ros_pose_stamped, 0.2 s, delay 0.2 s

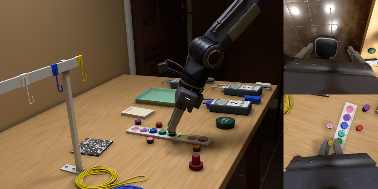R 515 -518 51, 22 -36 -90, -86 -52 0, 20. L 478 -57 264, 0 0 -100, 0 -100 0, 110. Camera 1248 -29 429, -74 -60 -31, -61 79 -7
right_pose: {position: {x: 0.5148, y: -0.5176, z: 0.0509}, orientation: {x: 0.850, y: -0.480, z: 0.190, w: 0.106}}
right_gripper: {position: 0.0198}
left_pose: {position: {x: 0.4783, y: -0.0573, z: 0.2645}, orientation: {x: -1.000, y: 0.000, z: 0.001, w: 0.001}}
left_gripper: {position: 0.1100}

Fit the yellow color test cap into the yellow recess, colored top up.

right_pose: {position: {x: 0.4855, y: -0.5019, z: 0.0388}, orientation: {x: 0.838, y: -0.501, z: 0.186, w: 0.111}}
right_gripper: {position: 0.0004}
left_pose: {position: {x: 0.4784, y: -0.0573, z: 0.2644}, orientation: {x: -1.000, y: 0.000, z: 0.000, w: 0.000}}
